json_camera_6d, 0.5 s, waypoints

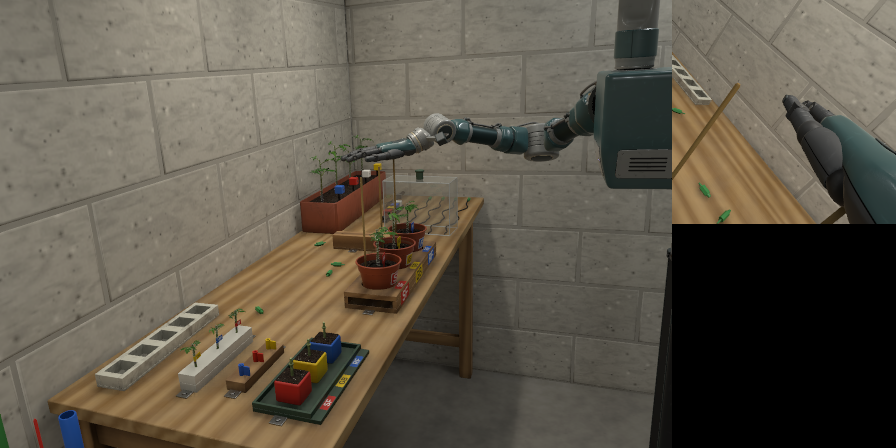R 110 -118 1504, -40 90 18, -90 -36 -23, 29, tips 56 104 74, 27 143 97, 4 153 102, -18 145 97, -40 123 85. Base. Camera 549, -6 -96 -27
{"arm": {"position": [0.110, -0.118, 1.504], "rotation": [0.138, 0.255, -0.957, -0.904, -0.362, -0.227], "gripper": 0.029, "thumb": [0.056, 0.104, 0.074], "index": [0.027, 0.143, 0.097], "middle": [0.004, 0.153, 0.102], "ring": [-0.018, 0.145, 0.097], "little": [-0.040, 0.123, 0.085]}, "base": [0.000, 0.000, 0.000]}

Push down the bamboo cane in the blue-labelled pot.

{"arm": {"position": [0.116, -0.094, 1.513], "rotation": [0.137, 0.251, -0.958, -0.902, -0.367, -0.226], "gripper": 0.029, "thumb": [0.056, 0.105, 0.073], "index": [0.027, 0.143, 0.097], "middle": [0.004, 0.153, 0.102], "ring": [-0.018, 0.144, 0.098], "little": [-0.039, 0.123, 0.085]}, "base": [0.000, 0.000, 0.000]}
